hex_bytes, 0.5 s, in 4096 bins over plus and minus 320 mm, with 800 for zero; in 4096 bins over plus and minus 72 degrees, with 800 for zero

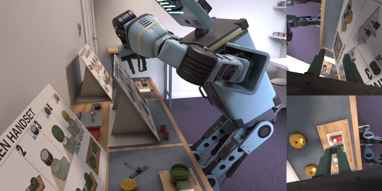R -21 356 1465, 0 100 -1, 99 0 12, 15. L -24 226 942, 19 89 41, -97 25 -9, 40. Base. Camera 460, -1 34 94, 100 3 0

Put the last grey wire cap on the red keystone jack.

800800800800800800FFF91C728AA57139B28F4A2F800800800
